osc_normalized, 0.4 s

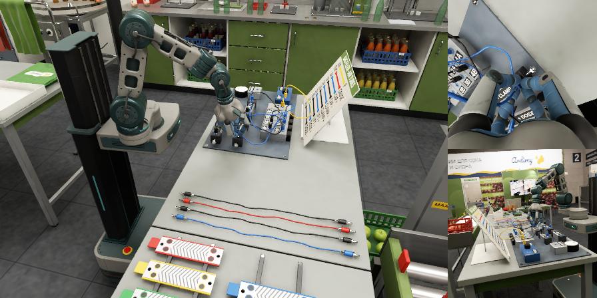R 442 -25 919, 21 17 -96, -98 9 -20, 7, tips 0 -17 156, 9 0 153, 0 10 154, -20 0 157. Base. Camera 572 -1043 1584, -14 80 -59, 99 17 -1

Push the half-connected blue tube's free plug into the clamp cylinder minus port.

[-0.001, 0.004, -0.020, 0.000, 0.000, 0.000, 1.00, 0.000, 0.000, 0.000, 0.000, 0.000, 0.000, 0.000, 0.000, 0.000, 0.000, 0.000, 0.000, 0.000, 0.000, 0.000]
